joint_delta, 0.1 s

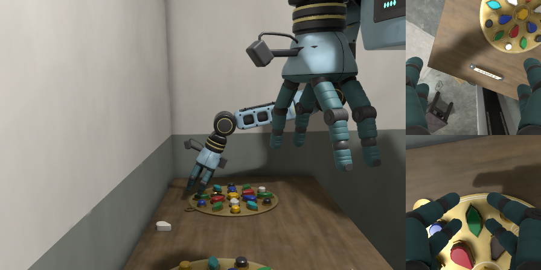R joints -15 20 23 85 20 -54 101, 377 -520 46, 36 -23 -91, -54 -84 0, 30, tips 19 -23 131, 19 23 131, -19 23 131, -19 -23 131. L joints 73 43 -83 110 -103 90 -24, 431 136 289, 0 0 -100, 0 -100 0, 112, tips 19 66 131, 19 -66 131, -19 -66 131, -19 66 131. Torso joints 871. Base. Camera 702 488 374, -33 -93 -15, -94 33 -4

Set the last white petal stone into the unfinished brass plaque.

R507475494561445465547506t500497500i500503500m500503500r500497500 B500500500
